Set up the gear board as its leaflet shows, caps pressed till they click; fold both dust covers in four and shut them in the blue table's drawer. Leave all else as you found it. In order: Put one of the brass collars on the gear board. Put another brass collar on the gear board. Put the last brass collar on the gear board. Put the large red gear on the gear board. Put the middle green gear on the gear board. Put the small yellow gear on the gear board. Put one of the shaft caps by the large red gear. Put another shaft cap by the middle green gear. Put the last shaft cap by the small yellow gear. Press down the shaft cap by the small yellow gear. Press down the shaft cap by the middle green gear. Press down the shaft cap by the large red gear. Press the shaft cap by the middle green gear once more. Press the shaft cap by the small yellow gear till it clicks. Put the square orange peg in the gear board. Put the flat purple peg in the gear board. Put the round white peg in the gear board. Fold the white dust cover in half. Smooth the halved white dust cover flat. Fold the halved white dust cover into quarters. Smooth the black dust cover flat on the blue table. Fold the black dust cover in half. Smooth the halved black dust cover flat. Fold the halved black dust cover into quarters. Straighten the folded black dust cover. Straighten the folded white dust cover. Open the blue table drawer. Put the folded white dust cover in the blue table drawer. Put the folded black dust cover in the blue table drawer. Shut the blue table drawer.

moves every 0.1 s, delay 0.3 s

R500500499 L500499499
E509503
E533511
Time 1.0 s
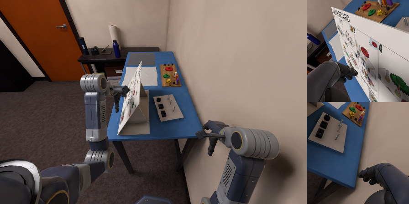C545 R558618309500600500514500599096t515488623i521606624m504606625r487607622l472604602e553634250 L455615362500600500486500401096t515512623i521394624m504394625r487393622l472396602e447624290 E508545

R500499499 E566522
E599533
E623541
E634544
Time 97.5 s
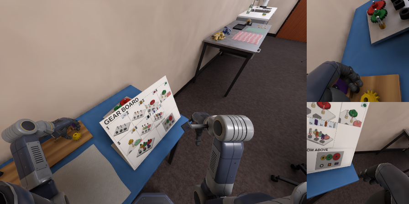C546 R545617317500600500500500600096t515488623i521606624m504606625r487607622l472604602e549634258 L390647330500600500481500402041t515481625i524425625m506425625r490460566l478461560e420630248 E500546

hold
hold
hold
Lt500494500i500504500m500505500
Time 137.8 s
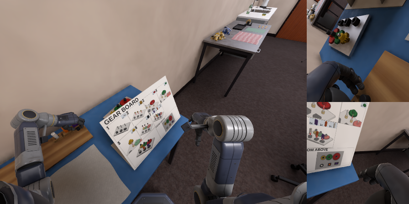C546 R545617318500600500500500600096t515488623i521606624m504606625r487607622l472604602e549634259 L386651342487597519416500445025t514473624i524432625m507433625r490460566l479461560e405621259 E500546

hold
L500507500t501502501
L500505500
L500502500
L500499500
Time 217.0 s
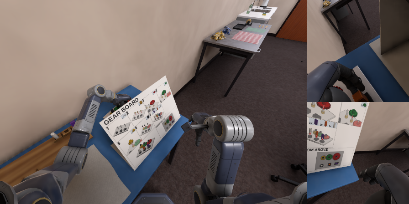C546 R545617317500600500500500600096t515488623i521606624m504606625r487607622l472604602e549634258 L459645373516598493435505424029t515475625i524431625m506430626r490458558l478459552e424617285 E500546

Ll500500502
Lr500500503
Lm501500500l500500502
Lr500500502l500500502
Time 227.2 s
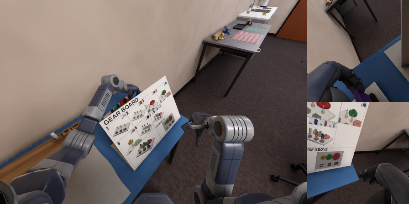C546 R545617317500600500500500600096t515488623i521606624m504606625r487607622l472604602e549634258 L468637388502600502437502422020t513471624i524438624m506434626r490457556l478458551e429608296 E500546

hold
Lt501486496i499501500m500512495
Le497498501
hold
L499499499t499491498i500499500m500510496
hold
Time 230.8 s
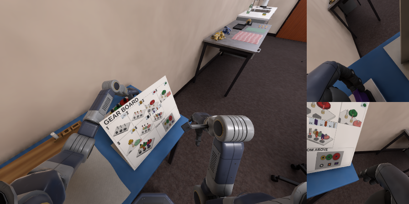C546 R545617317500600500500500600096t515488623i521606624m504606625r487607622l472604602e549634258 L468644388504600503440505420021t514471624i524437625m506434626r490457556l478458551e429610294 E500546

Lt500490498i500501500m500509497
L500501498t500497499m501503499
L500500498t500501500i500499500m501499500
L500500499t500502500i500497500m500498500
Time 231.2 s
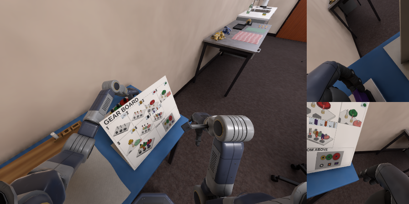C546 R545617317500600500500500600096t515488623i521606624m504606625r487607622l472604602e549634258 L468644388504600503440505420020t514471624i523438624m506434625r490457556l478458551e429610294 E500546

Lt500503500i500496500m500497500
Lt500504500i500495500m500496500
Lt500508500i500491500m500494499r500501502l500502503
Li500492501m500495500r500502506l500501503
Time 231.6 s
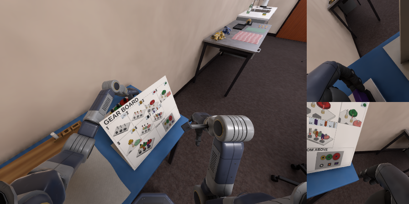C546 R545617317500600500500500600096t515488623i521606624m504606625r487607622l472604602e549634258 L468644388504600502440504420024t514473624i524436625m507431626r490457556l478458551e429610294 E500546

Lr500501504l501502506
Lt501502500l500501504
Li500499500r500500502l500500503
Ll500500502
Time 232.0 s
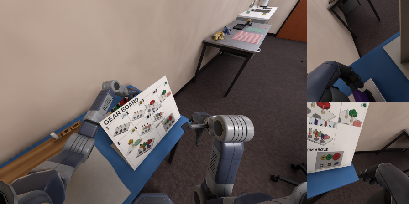C546 R545617317500600500500500600096t515488623i521606624m504606625r487607622l472604602e549634258 L468644388504600503440504420040t514480624i524426625m507425625r490459560l478459554e429610294 E500546

Lr500500502
L500498499r500500502
L500493499r500500502l501500501
L500486498r500500502
L495477497
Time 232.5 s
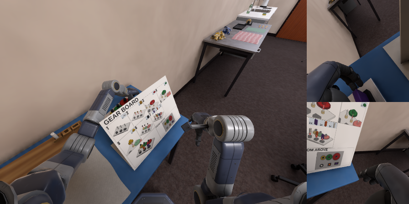C546 R545617317500600500500500600096t515488623i521606624m504606625r487607622l472604602e549634258 L468644388504600502440504420042t515481624i524425625m507425626r490459563l478460558e429610294 E500546

L487472494r500501501l500501501
L476478487499502500500
L468489479498504500500
L464496475498504500500
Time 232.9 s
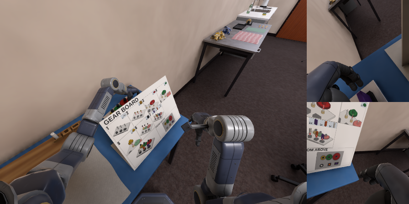C546 R545617317500600500500500600096t515488623i521606624m504606625r487607622l472604602e549634258 L466637387503600503440504420042t515481624i524425625m507425626r490459565l479460559e427609295 E500546

L464497475498504500500
L464498474497504501500e482504485
L464498474498503501500e482503485
L464499475498502500500
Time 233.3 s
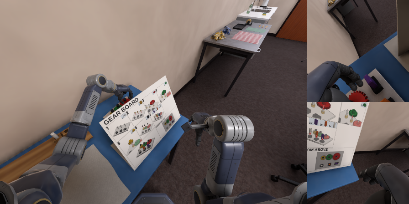C546 R545617317500600500500500600096t515488623i521606624m504606625r487607622l472604602e549634258 L452632378504600501437503423042t515481624i524425625m507425626r490460566l479461560e420612288 E500546

L464499476
L463500477
L462500478
L461500479
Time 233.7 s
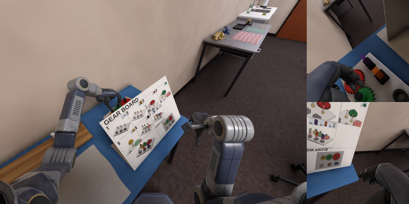C546 R545617317500600500500500600096t515488623i521606624m504606625r487607622l472604602e549634258 L436632367503600498433501425042t515481624i524425625m507425626r490460566l479461560e414614281 E500546

L461500480
L462500480
L462500480
L461500480
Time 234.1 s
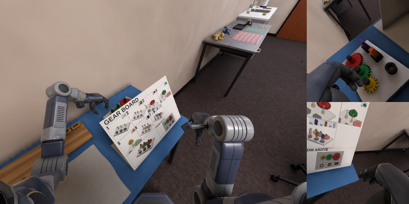C546 R545617317500600500500500600096t515488623i521606624m504606625r487607622l472604602e549634258 L419632358503600498433500425042t515481624i524425625m507425626r490460566l479461560e409616274 E500546

L461499480
L462500479
L462501479
L462500479e485492490
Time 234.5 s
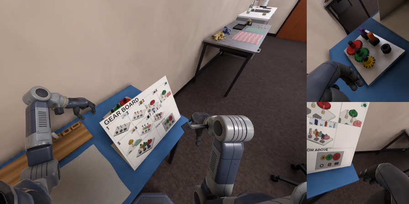C546 R545617317500600500500500600096t515488623i521606624m504606625r487607622l472604602e549634258 L402632349503600498433500425042t515481624i524425625m507425626r490460566l479461560e404615269 E500546

L462500479e484491490
L462502479e486491491
L463503479
L465504478
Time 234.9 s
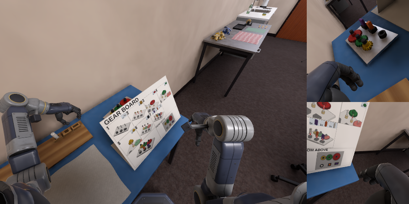C546 R545617317500600500500500600096t515488623i521606624m504606625r487607622l472604602e549634258 L385633340503600498433500425042t515481624i524425625m507425626r490460566l479461560e398612265 E500546

L470506478
L479506484
L489506490
L496504495
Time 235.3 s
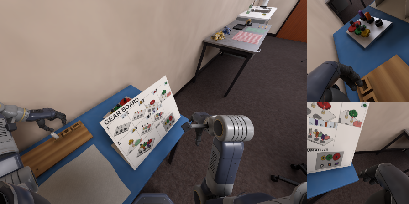C546 R545617317500600500500500600096t515488623i521606624m504606625r487607622l472604602e550634258 L369635331504600498433500425042t515481624i524425625m507425626r490460566l479461560e394609261 E500546

hold
hold
hold
hold
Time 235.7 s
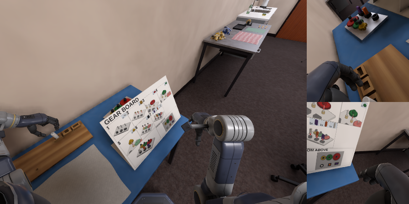C546 R546617317500600500500500600096t515488623i521606624m504606625r487607622l472604602e550634258 L364638328503600497433500425042t515481624i524425625m507425626r490460566l479461560e393608260 E500546

hold
hold
L502498499
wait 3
L501501499t500499500i500501500m499502499
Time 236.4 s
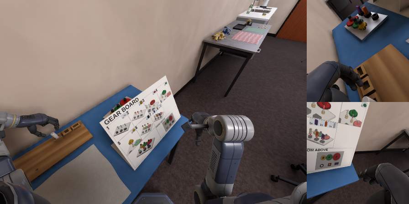C546 R546617317500600500500500600096t515488623i521606624m504606625r487607622l472604602e549634258 L364637328503600497433500425042t515481624i524425625m507425626r490460566l479461560e393608260 E500546

L501504499t500494500i500503500m499504499r500500499l500499499
L501507499t500499500i500501500m500501500r500500501
L501510499t500494499i500504499m500503499r500500499
L501511499t500500501i500502500m500501500r500500501l501500501
L501510499501500501500t500496500i500502500m500502500r500500499l501500500
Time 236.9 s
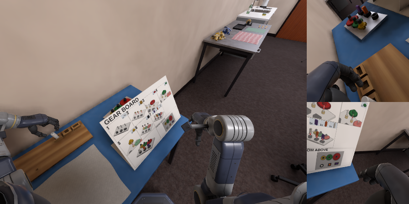C546 R546617317500600500500500600096t515488623i521606624m504606625r487607622l472604602e549634258 L364639328503600497434500425036t515478624i524427625m506427625r490460565l478461559e393609260 E500546

L501507499t500502501i500499501m500499501r500500501
L501504499t500501500m500500501
L501502499
hold
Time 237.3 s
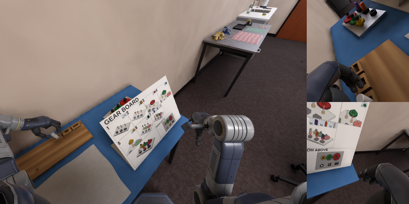C546 R546617317500600500500500600096t515488623i521606624m504606625r487607622l472604602e550634258 L364644328502600498433500425032t515476624i524429625m506429625r490460566l479461559e395610260 E500546

hold
hold
Lt500495500i500507500m500506500
hold
Lt500495500i500508499m500506499
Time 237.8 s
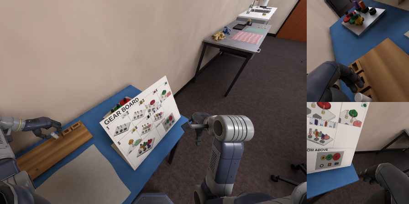C546 R546617317500600500500500600096t515488623i521606624m504606625r487607622l472604602e549634258 L364645328502600498433500425034t515478624i524428626m506428626r490460566l479460559e395611260 E500546

Lt500495500i500508499m500506499
Lt500496500m500505500
Lt500496500i500505500m500504500
Lt500495500i500504500m500505500
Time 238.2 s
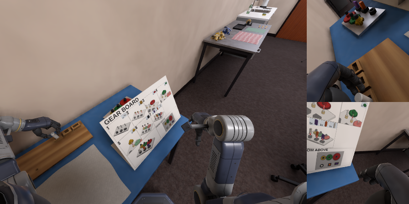C546 R546617317500600500500500600096t515488623i521606624m504606625r487607622l472604602e549634258 L364645328502600498433500425019t515471624i524438625m506436625r490460566l479460559e395611260 E500546

Lt500499500i500505500m500505500
Lt500498500i499501500m500501500
Lt501492498i499502499m500501499r500500499
Lt501485495i499504498m500503497r500500497l500500497
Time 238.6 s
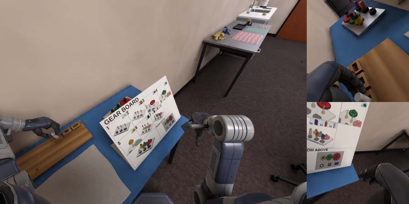C546 R546617317500600500500500600096t515488623i521606624m504606625r487607622l472604602e549634258 L364645328502600498433500425012t515469625i524443626m506441626r490460566l479460559e395611260 E500546

Lt501484495i499507498m500506497
Li498507497r500500497
Li498509497m499508497r500500497l500500498
Li498508497r500500497l501499498
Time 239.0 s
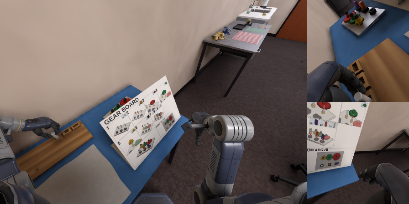C546 R546617317500600500500500600096t515488623i521606624m504606625r487607622l472604602e549634258 L364645328502600498433500425010t515466624i524442626m506440625r490460564l479460557e395611260 E500546

Lr500500497l501499498
Lr500500497l500499498
L501498499
L501496499r500499498l500500498
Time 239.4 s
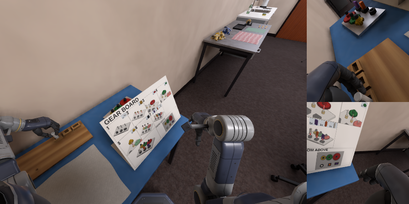C546 R546617317500600500500500600096t515488623i521606624m504606625r487607622l472604602e549634258 L364645328502600498433500425010t515466624i524443625m506441625r491460560l479460554e395611260 E500546

L501493499
L501490499
L501488499r499499499l500499499
L501487499
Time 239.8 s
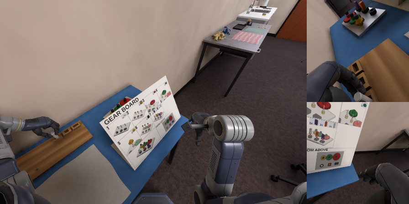C546 R546617317500600500500500600096t515488623i521606624m504606625r487607622l472604602e550634258 L364643328502600498433500425010t515466624i524443625m506441625r491459558l479459552e395610260 E500546

L503486499
L506487499r500499499
L514489500
L525490502500501500500
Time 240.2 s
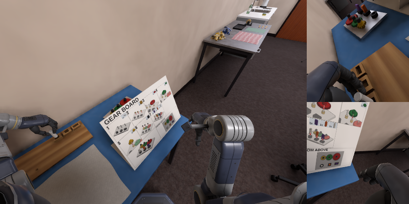C546 R546617317500600500500500600096t515488623i521606624m504606625r487607622l472604602e550634258 L365638328502600498433500425010t515466624i524443625m506441625r490459557l478458551e394609260 E500546

L534492504
L539495506500502500500e513512499
L541498509500503500500e512511501
L541499510499503499500e512510504
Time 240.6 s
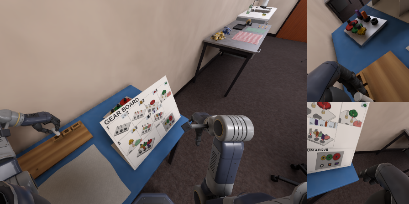C546 R546617317500600500500500600096t515488623i521606624m504606625r487607622l472604602e550634258 L376634329502600498433500426010t515466624i524443625m506441625r490458556l478458551e397613260 E500546

L540499511499504499500e512508506
L540499512500504500500
L540499512500504500500
L540499512500504500500
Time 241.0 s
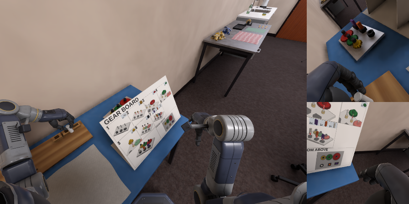C546 R545617317500600500500500600096t515488623i521606624m504606625r487607622l472604602e549634258 L391634334502600497429500429010t515466624i524443625m506441625r490458556l478458551e403617261 E500546

L540499513500504499500
L539499513501504499500
L539499513501504500500
L539500513500504500500
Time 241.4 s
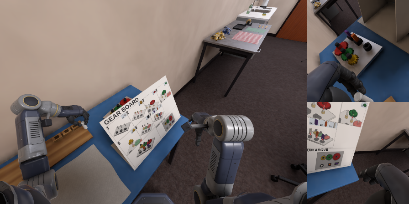C546 R545617317500600500500500600096t515488623i521606624m504606625r487607622l472604602e549634258 L409634340502600497425499434010t515466624i524443625m506441625r490458556l478458551e408620264 E500546

L539500513500504500500
L539500513501504500500
L539500514501503500500e506497512
L538501515500503500500
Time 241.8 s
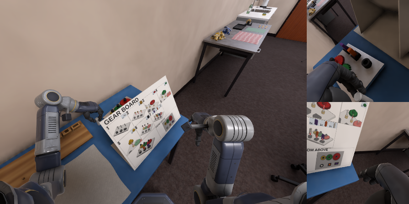C546 R545617317500600500500500600096t515488623i521606624m504606625r487607622l472604602e549634258 L426634346502600497421499439010t515466624i524443625m506441625r490458556l478458551e412621269 E500546

L536502516
L534504517501501500500
L527505514
L518505509
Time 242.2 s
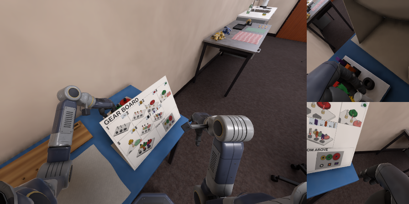C546 R545617317500600500500500600096t515488623i521606624m504606625r487607622l472604602e549634258 L442635353501600496418499442010t515466624i524443625m506441625r490458556l478458551e415619275 E500546

L510503505
hold
hold
hold
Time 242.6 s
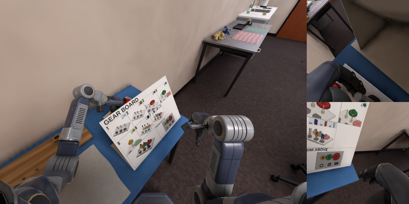C546 R545617317500600500500500600096t515488623i521606624m504606625r487607622l472604602e549634258 L450637358501600497418499442010t515466624i524443625m506441625r490458556l478458551e418619278 E500546

hold
L500500499501500498500
L499502498502500497500
L499503498502500497500
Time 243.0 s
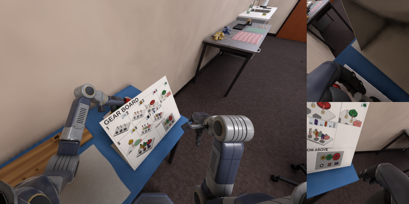C546 R545617317500600500500500600096t515488623i521606624m504606625r487607622l472604602e549634258 L451637358501600498418500442010t515466624i524443625m506441625r490458556l478458551e418619278 E500546

L499502498502500497500
hold
L500500499
hold
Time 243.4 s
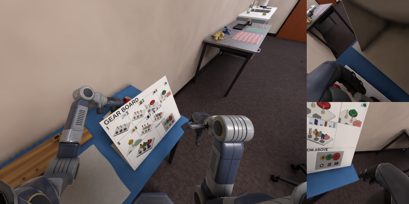C546 R545617317500600500500500600096t515488623i521606624m504606625r487607622l472604602e549634258 L450639358506600500418505443010t515466624i524443625m506441625r490458556l478458551e419620276 E500546

hold
L500500499
L500502499
L500504499
L501505499t500487496r500499499
L501505499
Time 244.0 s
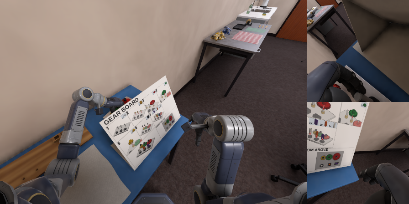C546 R545617317500600500500500600096t515488623i521606624m504606625r487607622l472604602e549634258 L450639358507600500418506443010t515466624i524443625m506441625r490458556l478458551e419621276 E500546

L500506499
L500506499
L500505498
L501504499
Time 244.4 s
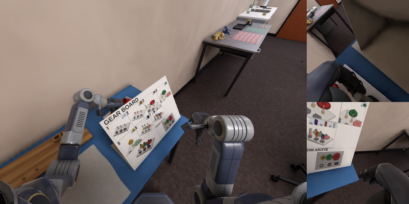C546 R545617317500600500500500600096t515488623i521606624m504606625r487607622l472604602e549634258 L450642358507600500418506443010t514466624i524443625m506441625r490457556l478458551e419621275 E500546

L500504499
L500503499
L500503499
hold
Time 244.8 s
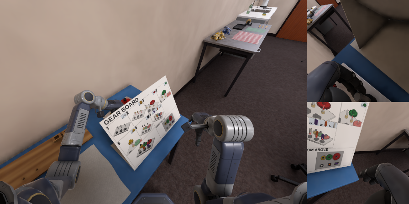C546 R545617317500600500500500600096t515488623i521606624m504606625r487607622l472604602e549634258 L450644358507600500418506443009t514466624i524443625m506441625r490457556l478458551e420622274 E500546

L500503499500500500500
hold
hold
L500501499t501493498i499504498m500504498
L500500499t499500500i500501500m500501500
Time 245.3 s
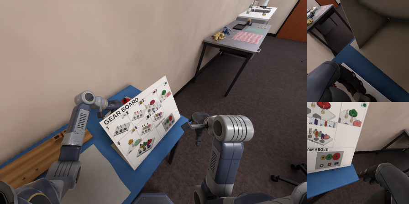C546 R545617317500600500500500600096t515488623i521606624m504606625r487607622l472604602e549634258 L450644358507600501418506443009t514466624i524443625m506441625r490457556l478458551e420622274 E500546

L500500499t500501500i500498500m500499500
Lt500502500i500497500m500497500
Lt500503500i500496500m500496500
Lt500508500i500490500m500492500r500501502l500501501
Lt501510500i500487500m500489500r500502506l501503503
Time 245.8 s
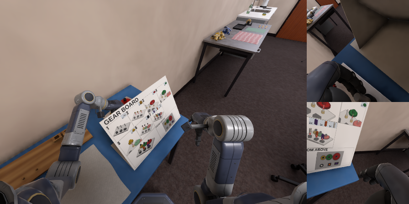C546 R545617317500600500500500600096t515488623i521606624m504606625r487607622l472604602e549634258 L450644358507600501418506443013t514468624i524441625m506440625r490457556l478458551e420622274 E500546

L500498499i500490500r500502506l500502505
L501495499r500503504l500501503
L501492499m501499500r500501504l500500502
L500488499r500499503l501500502
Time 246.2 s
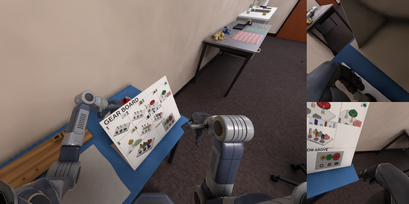C546 R545617317500600500500500600096t515488623i521606624m504606625r487607622l472604602e549634258 L450644358507600501418506443033t514477624i524429625m506429625r490459560l479461553e420622274 E500546

L499484499r500499503
L497480500l500500502
L493478501l500500502
L489479501
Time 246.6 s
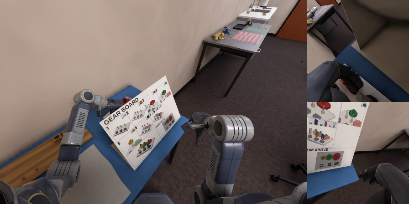C546 R545617317500600500500500600096t515488623i521606624m504606625r487607622l472604602e549634258 L450640358507600501418506443037t515479624i524427625m507427625r490460564l479461557e419621275 E500546

L488482501l500500501
L491487501
L494492500
L498496500
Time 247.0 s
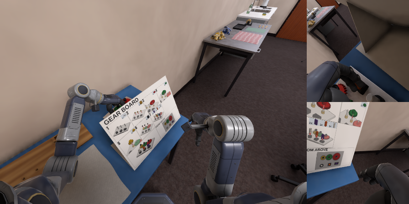C546 R545617317500600500500500600096t515488623i521606624m504606625r487607622l472604602e549634258 L446632359507600501418506443038t515480624i524427625m507427625r490460566l479461559e416617279 E500546

hold
L501499499
hold
hold
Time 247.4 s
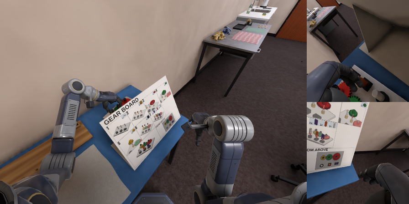C546 R545617317500600500500500600096t515488623i521606624m504606625r487607622l472604602e549634258 L444629359507600501418506443038t515480624i524427625m507427625r490460566l478461559e415616280 E500546

hold
L500500499
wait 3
B499500503
B497502510
B493503520
B489504530
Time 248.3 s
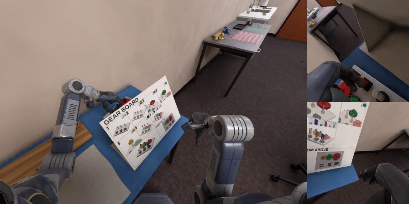C546 R545617317500600500500500600096t515488623i521606624m504606625r487607622l472604602e549634258 L444629359507600501418506443038t515480624i524427625m507427625r490460566l478461559e415616280 E500546

B486505540
B483507550
B480508558
B478508564
